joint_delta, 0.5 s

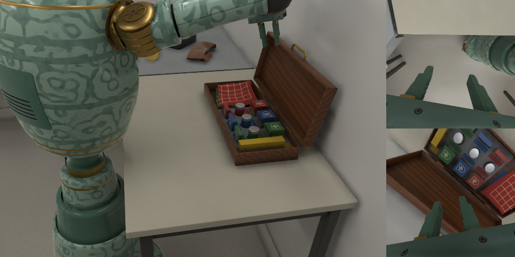R joints 123 54 -116 94 -127 113 -8, 499 -392 1129, 5 -28 -96, -11 95 -28, 30. L joints 79 60 -83 135 -137 110 -19, 335 227 1003, 1 0 -100, -85 -53 -1, 60. Torso joints 381. Base. Camera -564 -796 1537, 69 45 -56, 56 -83 1

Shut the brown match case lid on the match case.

R487416463366499451270493 B500500500
